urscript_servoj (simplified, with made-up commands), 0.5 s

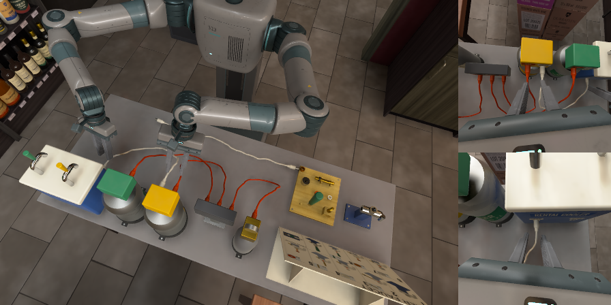R joints 98 51 -99 104 -101 74 -115, 683 -301 125, 34 2 -94, -15 -99 -7, 32. L joints 103 21 -86 92 -94 85 -96, 695 21 264, 35 -13 -93, 17 -97 19, 32. Torso joints 638. Base. Camera 967 268 1081, -43 -11 -90, -33 94 4
right: servoj([1.7124, 0.8904, -1.7229, 1.8214, -1.7695, 1.2913, -2.0093])
right: rq_move(190)
left: servoj([1.8038, 0.3658, -1.4975, 1.6080, -1.6487, 1.4809, -1.6811])
left: rq_move(190)
set_torso([0.638])
set_base([0.000, 0.000, 0.0000])

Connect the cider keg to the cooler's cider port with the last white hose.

right: servoj([1.7460, 0.8819, -1.7284, 2.0268, -1.8151, 1.4337, -1.4082])
left: servoj([1.8207, 0.5998, -1.5213, 1.9615, -1.6528, 1.5933, -1.1727])
set_torso([0.639])
set_base([0.000, 0.000, -0.0001])
